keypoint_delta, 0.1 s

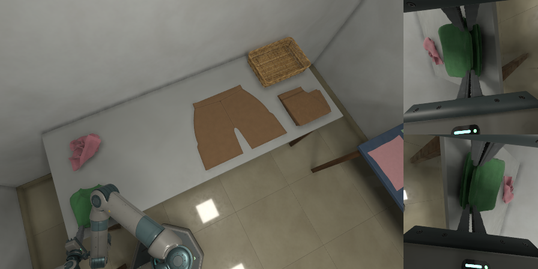R -525 1452 -25, -23 70 68, -22 -72 66, 7. L -648 1452 -67, -24 69 68, 27 72 -64, 3. Base. Camera 1519, 3 94 33, 100 -3 0

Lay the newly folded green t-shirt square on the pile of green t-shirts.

R501500498501502498503509493 L502499497502502498504509493 B500500500
